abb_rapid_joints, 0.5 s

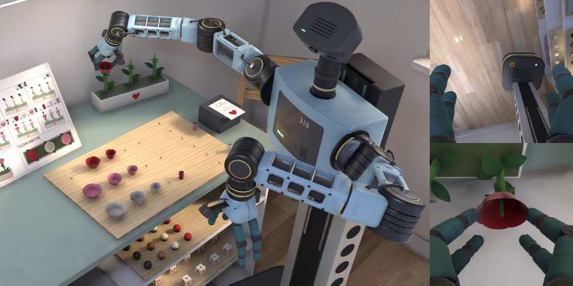R joints 41 91 -43 58 -111 68 144, 364 -805 983, 11 -49 -86, 99 16 3, 50, tips 19 -33 131, 19 34 131, -19 31 131, -19 -31 130. L joints 125 53 -106 103 -67 98 -42, 447 233 1110, 0 0 -100, 0 -100 0, 112, tips 19 66 131, 19 -66 131, -19 -66 131, -19 66 131. Torso joints 690. Base. Camera 960 917 2012, -43 -67 -61, -87 49 8
T_ROB_R: MoveAbsJ [41.2,90.7,-43.0,58.4,-111.5,68.1,144.0], vmax, fine, tool0;
T_ROB_R: g_MoveTo 50.4;
T_ROB_R: Set_thumb [18.5,-32.6,131.0];
T_ROB_R: Set_index [18.6,34.0,131.1];
T_ROB_R: Set_middle [-18.6,30.5,130.7];
T_ROB_R: Set_ring [-18.6,-30.7,130.4];
T_ROB_L: MoveAbsJ [125.1,53.5,-105.9,102.9,-67.2,97.9,-41.8], vmax, fine, tool0;
T_ROB_L: g_MoveTo 111.7;
T_ROB_L: Set_thumb [18.6,66.1,131.0];
T_ROB_L: Set_index [18.6,-66.1,131.0];
T_ROB_L: Set_middle [-18.6,-66.1,131.0];
T_ROB_L: Set_ring [-18.6,66.1,131.0];
Set_torso [690.3];
Set_base [0.0,0.0,0.0];

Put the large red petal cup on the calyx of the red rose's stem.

T_ROB_R: g_MoveTo 62.9;
T_ROB_R: Set_thumb [18.5,-38.9,131.0];
T_ROB_R: Set_index [18.6,39.7,131.2];
T_ROB_R: Set_middle [-18.6,38.4,130.6];
T_ROB_R: Set_ring [-18.6,-38.6,130.4];
Set_base [-0.2,-0.1,0.0];
